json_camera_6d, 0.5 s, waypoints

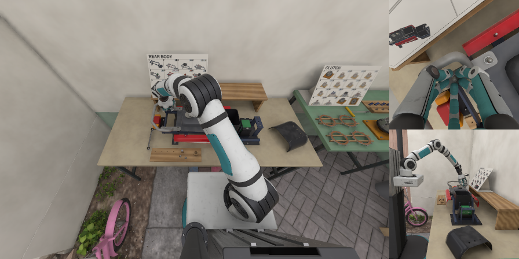R -190 -169 949, 0 19 98, 5 98 -19, 20, tips 0 -18 146, 17 -6 146, 11 14 146, -11 15 146, -18 -6 147. Base. Head 0 57. Camera 906, 0 -54 -84
{"arm": {"position": [-0.190, -0.169, 0.949], "rotation": [0.999, -0.045, 0.009, 0.046, 0.981, -0.186], "gripper": 0.020, "thumb": [0.000, -0.018, 0.146], "index": [0.017, -0.006, 0.146], "middle": [0.011, 0.014, 0.146], "ring": [-0.011, 0.015, 0.146], "little": [-0.018, -0.006, 0.147]}, "base": [0.000, 0.000, 0.000], "head": [0.001, 0.996]}

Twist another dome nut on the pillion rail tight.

{"arm": {"position": [-0.190, -0.168, 0.952], "rotation": [0.803, -0.585, 0.112, 0.596, 0.789, -0.150], "gripper": 0.020, "thumb": [0.000, -0.017, 0.147], "index": [0.017, -0.006, 0.146], "middle": [0.011, 0.014, 0.147], "ring": [-0.010, 0.015, 0.146], "little": [-0.018, -0.006, 0.147]}, "base": [0.000, 0.000, 0.000], "head": [0.001, 0.996]}
